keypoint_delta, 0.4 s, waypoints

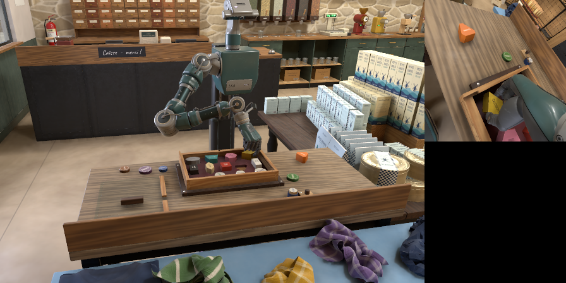R 175 649 1368, -9 99 11, 69 14 -71, 20, tips 15 23 124, 15 70 125, 7 45 62, -10 43 56, -22 42 51. Base. Camera 699, 0 40 92, 100 -1 0

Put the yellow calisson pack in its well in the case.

R500508500511502490490498511t502524493i504475492m500500500r500500500l500500501 B500500500
